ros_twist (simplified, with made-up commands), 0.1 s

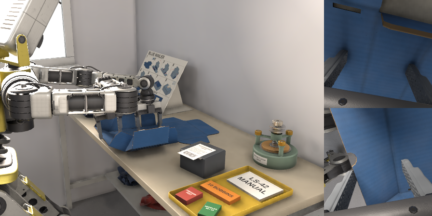R 368 15 52, 7 -1 -100, 100 1 7, 72. L 568 91 16, 0 -14 -99, 100 0 0, 92. Base. Camera -1 -1355 612, 38 87 -31, 92 -40 0

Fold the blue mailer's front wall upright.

right_twist: {linear: {x: 0.083, y: 0.000, z: 0.074}, angular: {x: 0.00, y: 0.00, z: 0.00}}
right_gripper: {position: 0.070}
left_twist: {linear: {x: 0.000, y: 0.000, z: 0.000}, angular: {x: 0.00, y: 0.00, z: 0.00}}
left_gripper: {position: 0.093}
cmd_vel: {linear: {x: 0.000, y: 0.000}, angular: {z: 0.00}}
